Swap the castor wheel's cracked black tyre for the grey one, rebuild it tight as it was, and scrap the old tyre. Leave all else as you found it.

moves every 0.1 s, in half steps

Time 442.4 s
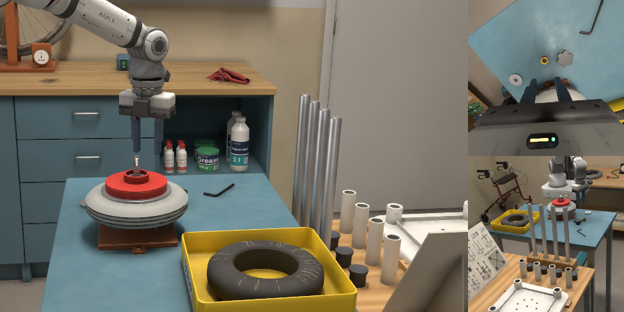C518 R458609576499600499598500481036e399513512

R501608536502492498500
R501594518
R500566506
R500542502500500500500
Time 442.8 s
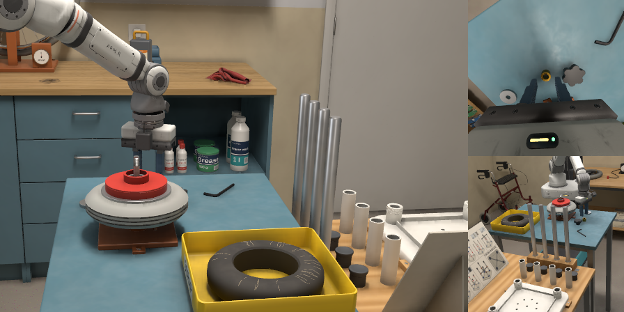C518 R458626580500600500599500484036e403523518

R500520500
hold
hold
hold
hold
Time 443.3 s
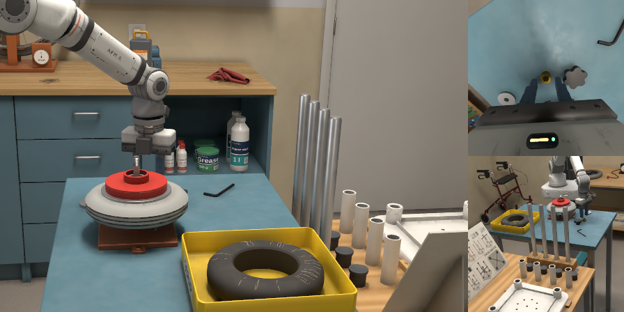C518 R458628580500600500599500484036e404525519

R500510500
R498520500
R498526500
R500524500
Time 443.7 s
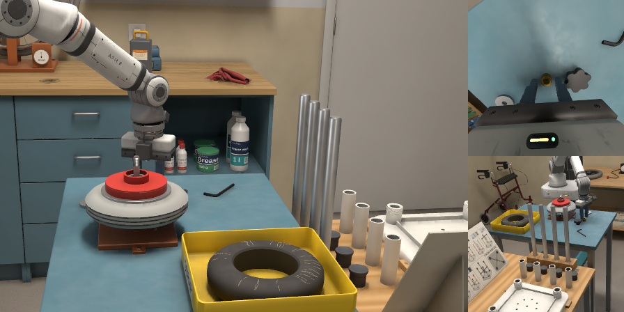C518 R458632580500600500599500484036e404526520

hold
R500504500500500500474
hold
hold
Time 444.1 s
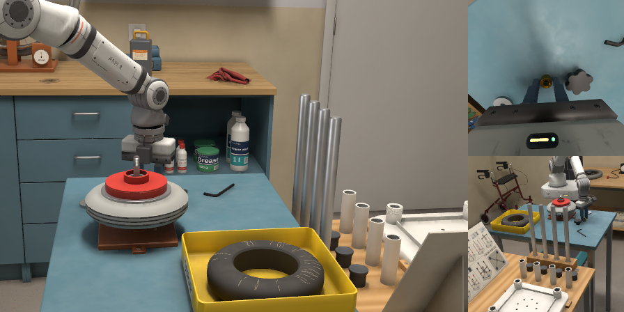C518 R458633580500600500599500484024e405527520

R500500500
hold
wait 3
R500478500
R500454498
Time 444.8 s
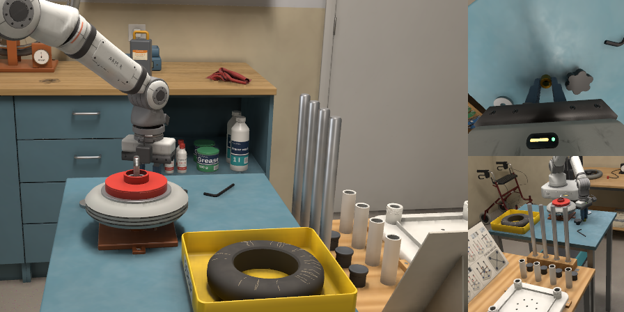C518 R458632580500600499599500484022e405526520

R500420494
R499400486
R500386476
R499386462
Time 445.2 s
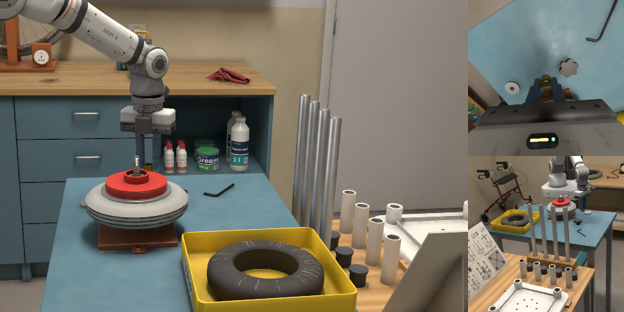C518 R458613578500600500599500484022e401517514

R498394444
R499406426
R499426406
R500444394
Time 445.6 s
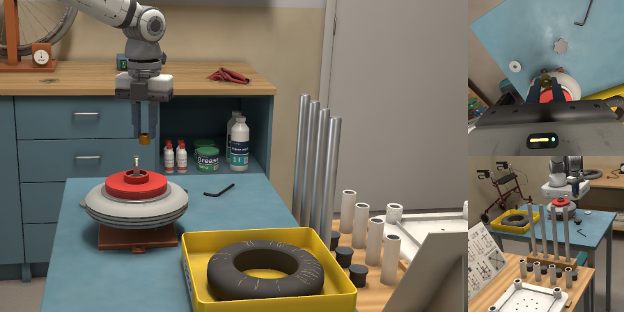C518 R458594563500600500599500484021e395504502

R500464388
R500480390
R499494408
R499502432
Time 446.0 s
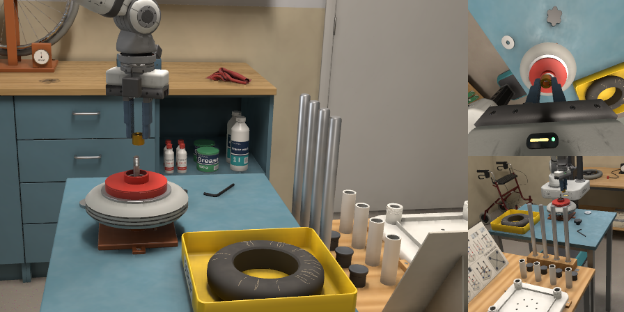C518 R457589541500600500599500484021e390495488

R499512462
R501518484
R500514498
R500506500
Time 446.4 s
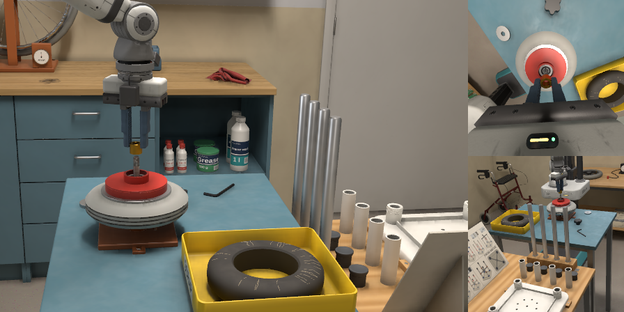C518 R457592536500600500599500484021e389494486

hold
hold
R500510502
R500520502
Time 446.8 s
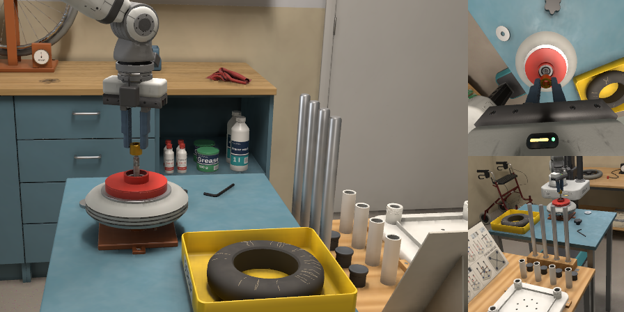C518 R457592536500600500599500484021e389494487

R500532502
R500538500
R500538500502500500500
R500534500
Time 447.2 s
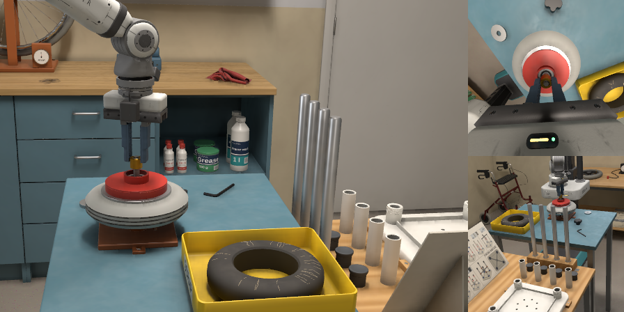C518 R457600536500600500599500484021e392496488

R500524500
R500516500
R500508500
hold
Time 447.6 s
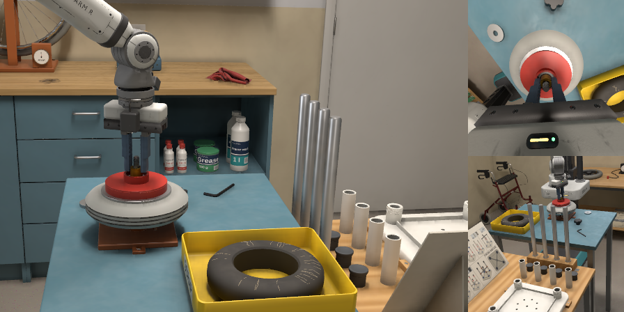C518 R457604536500600500599500484021e393497489

R500500500
hold
R500500500500500500515
hold
hold
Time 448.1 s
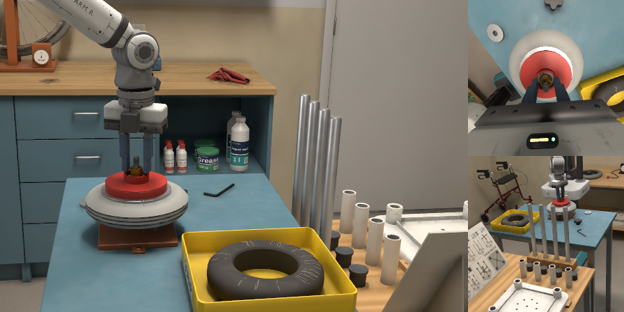C518 R457604536500600500599500484036e393497489

hold
R500496500
R500476500
R500454500
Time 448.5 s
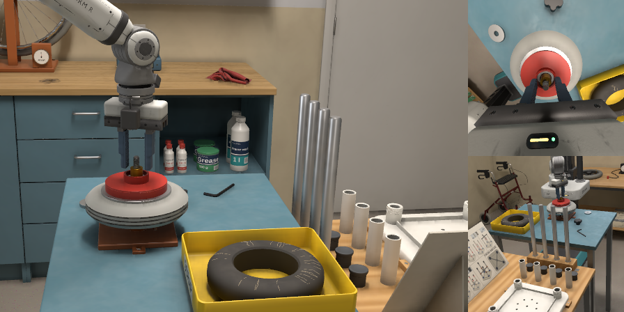C518 R458601537500600500599500484036e393497489

R498442498
R496448500500500500526
R487466513
R474482530
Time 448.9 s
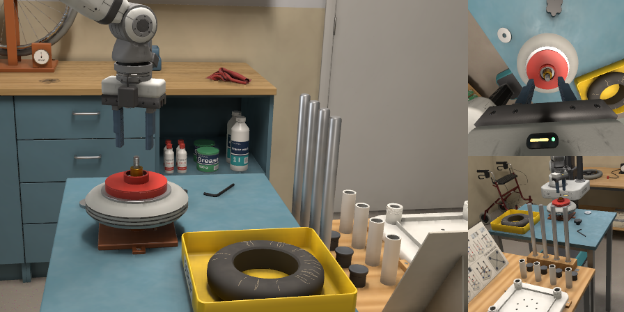C518 R456592538500600500599500484052e389494487

R450496556
R431506575
R418520586
R418536588
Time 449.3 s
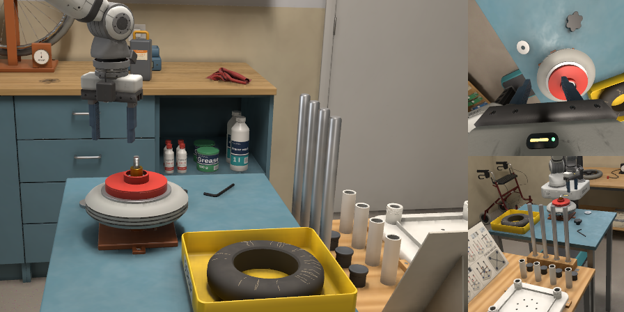C518 R442594553500600500599500484062e384494492

R424560584
R433580573
R448600556
R463612541
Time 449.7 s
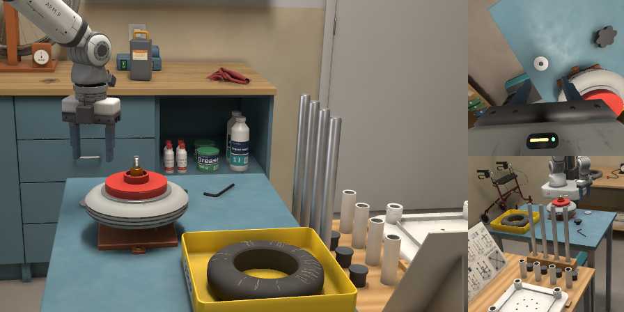C518 R429612567500600500599500484062e384499504

R478610524
R489596513
R496568504
R498544502
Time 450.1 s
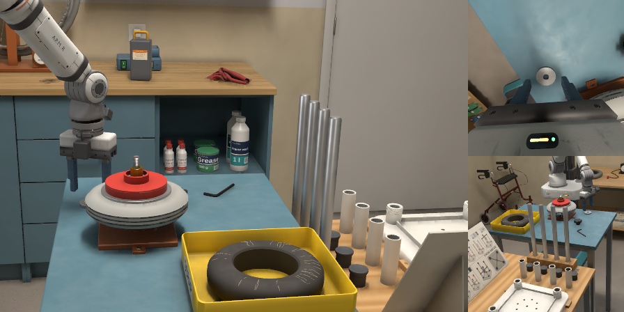C518 R427628570500600500599500484062e388507513

R500520500
R500506500
hold
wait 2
R500508500
